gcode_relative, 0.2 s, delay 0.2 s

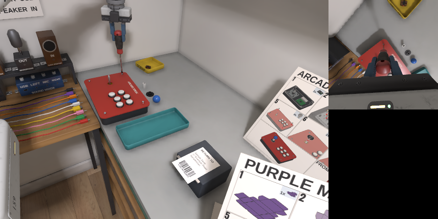R 581 498 226, 0 1 -100, 85 -53 0, 31. Base. Camera 319 -346 554, 40 66 -63, 88 -48 6

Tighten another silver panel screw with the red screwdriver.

G91 G1 X-0.6 Y-0.3 Z0.3 A-0.3 B-0.4 C24.4 S21.6
